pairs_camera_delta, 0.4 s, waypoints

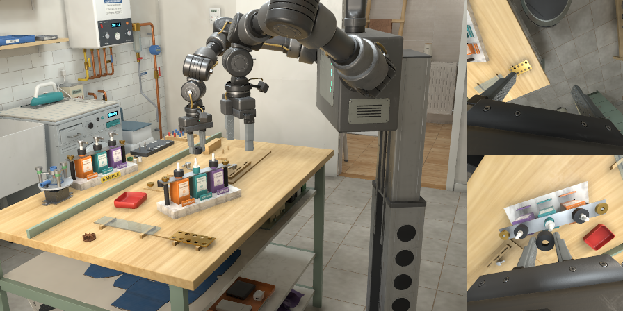R -127 -22 1784, 3 95 31, -81 21 -55, 33. L 16 -40 1358, 3 95 30, 41 26 -87, 110. Base. Camera 709, -3 -95 -30

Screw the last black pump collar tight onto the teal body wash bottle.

R: position x=-4 y=+12 z=-11 rotation rx=-0.6 ry=-4.6 rz=-1.2 grip=-33 | L: position x=+0 y=+0 z=+1 rotation rx=+0.0 ry=+0.0 rz=+0.0 | base forward=+0 left=+0 turn_left=+0.0
